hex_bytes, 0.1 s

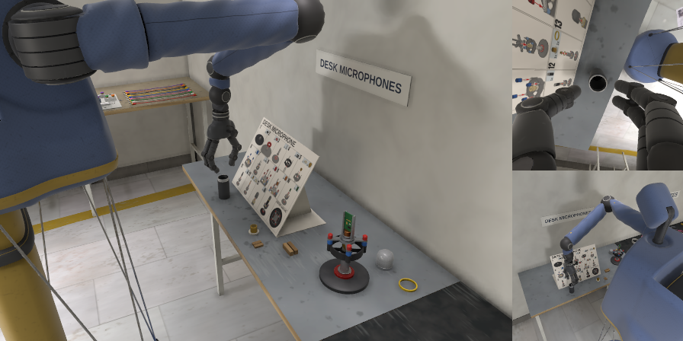R -142 654 1356, -2 100 -3, -78 -3 -63, 56, tips 0 -41 177, 15 38 178, -15 38 178. Base. Camera 797, -1 45 89, 100 3 0

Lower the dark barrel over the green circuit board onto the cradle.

7FC80682A800800800A1C800800800800800800800800800800800800
